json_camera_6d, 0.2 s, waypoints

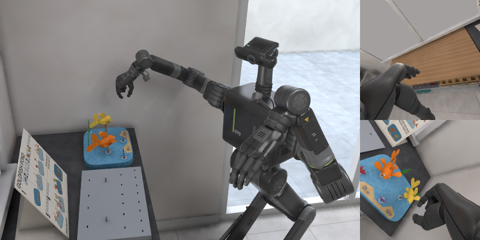R -273 -120 1993, -5 67 74, -94 22 -27, 9, tips 15 30 125, 15 64 126, 7 43 74, -10 40 66, -21 39 59. L 184 141 1062, -3 89 46, 81 -25 53, 96, tips 15 12 123, 21 -106 124, 4 -106 125, -13 -107 122, -28 -104 102. Base. Camera 1089, 3 -89 -46
{"right": {"position": [-0.273, -0.120, 1.993], "rotation": [0.348, 0.707, -0.615, -0.936, 0.224, -0.272], "gripper": 0.009, "thumb": [0.015, 0.030, 0.125], "index": [0.015, 0.064, 0.126], "middle": [0.007, 0.043, 0.074], "ring": [-0.010, 0.040, 0.066], "little": [-0.021, 0.039, 0.059]}, "left": {"position": [0.184, 0.141, 1.062], "rotation": [-0.585, -0.388, 0.712, 0.810, -0.247, 0.531], "gripper": 0.096, "thumb": [0.015, 0.012, 0.123], "index": [0.021, -0.106, 0.124], "middle": [0.004, -0.106, 0.125], "ring": [-0.013, -0.107, 0.122], "little": [-0.028, -0.104, 0.102]}, "base": [0.000, 0.000, 0.000]}

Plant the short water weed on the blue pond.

{"done": true}
